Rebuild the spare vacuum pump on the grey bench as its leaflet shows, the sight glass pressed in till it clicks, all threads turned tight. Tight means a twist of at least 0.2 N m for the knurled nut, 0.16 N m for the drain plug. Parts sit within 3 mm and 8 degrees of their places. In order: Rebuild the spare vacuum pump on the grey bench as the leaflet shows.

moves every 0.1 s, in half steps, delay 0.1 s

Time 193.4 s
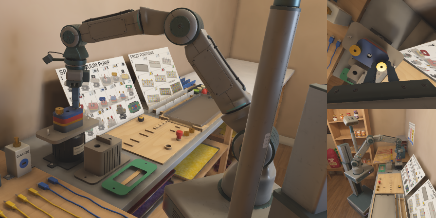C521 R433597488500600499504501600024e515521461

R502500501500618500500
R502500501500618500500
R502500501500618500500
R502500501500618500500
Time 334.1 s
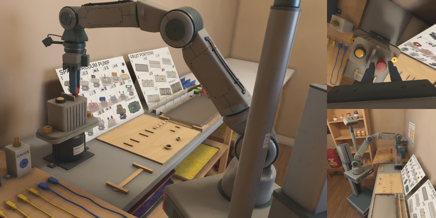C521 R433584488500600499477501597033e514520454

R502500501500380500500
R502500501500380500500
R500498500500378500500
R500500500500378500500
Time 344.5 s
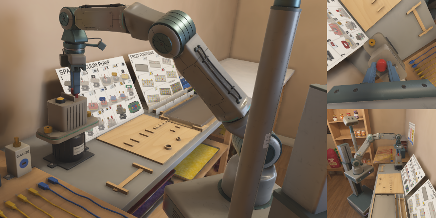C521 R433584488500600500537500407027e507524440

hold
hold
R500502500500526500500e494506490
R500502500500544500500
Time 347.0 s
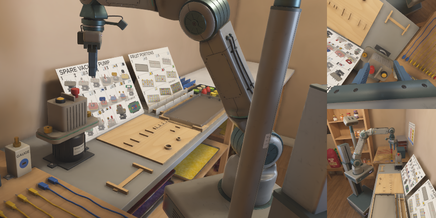C521 R450564478500600500513500401060e525510432

hold
hold
hold
hold
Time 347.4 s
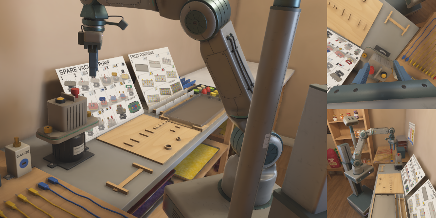C521 R450564478500600500513500401060e525510432

hold
hold
hold
hold
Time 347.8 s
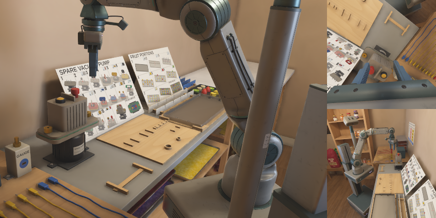C521 R450564478500600500513500401060e525510432

hold
hold
hold
hold
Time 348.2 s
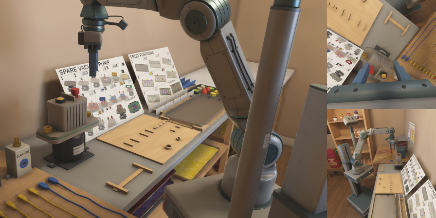C521 R450564478500600500513500401060e525510432

done
